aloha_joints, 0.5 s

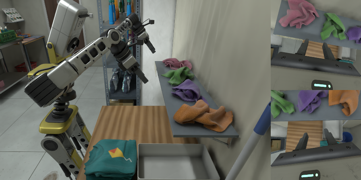R joints 135 56 -99 106 -81 81 38, 473 -226 1267, 59 14 -80, 22 -97 0, 55. L joints 120 31 -82 85 -95 94 53, 538 138 1292, 59 -2 -81, -2 -100 1, 48. Torso joints 444. Base. Camera 462 -931 1559, -3 89 -45, 100 3 -1
[2.096, 0.547, -1.422, 1.489, -1.657, 1.642, 0.917, 0.44, 2.358, 0.986, -1.727, 1.852, -1.408, 1.415, 0.669, 0.50, 0.444, 0.000, 0.000, 0.000]

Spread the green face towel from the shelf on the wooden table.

[2.044, 0.498, -1.443, 1.485, -1.715, 1.560, 0.927, 0.41, 2.253, 1.221, -1.684, 2.143, -1.364, 1.225, 0.442, 0.55, 0.444, 0.000, 0.000, 0.000]
